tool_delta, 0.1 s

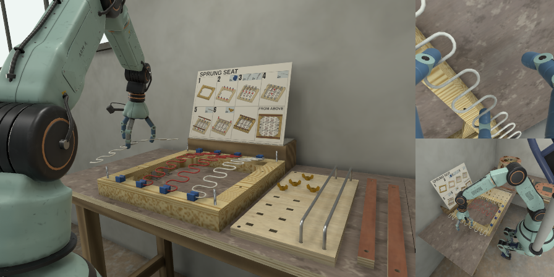R -286 169 971, -17 98 12, 9 -11 99, 110, tips 0 -67 147, 50 29 147, -55 32 147. Base. Camera 283, -1 18 98, 100 4 0

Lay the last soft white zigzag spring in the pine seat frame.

R461483474500500500482t500506501i497498500m506494501 B500500500
